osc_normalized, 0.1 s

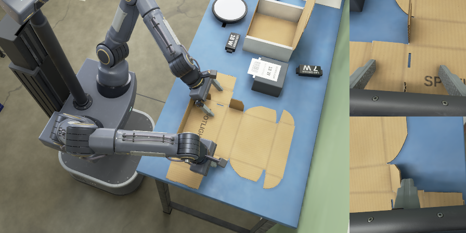R 627 -152 49, 34 21 -91, 1 -97 -23, 0. L 554 106 18, 62 1 -78, 1 -100 0, 110. Base. Camera 676 -559 1197, -19 41 -89, 93 36 -3

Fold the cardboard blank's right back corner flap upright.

[-0.004, 0.061, 0.003, 0.064, -0.001, -0.004, 1.00, 0.000, 0.000, 0.000, 0.000, 0.000, 0.000, -1.00, 0.000, 0.000, 0.000]
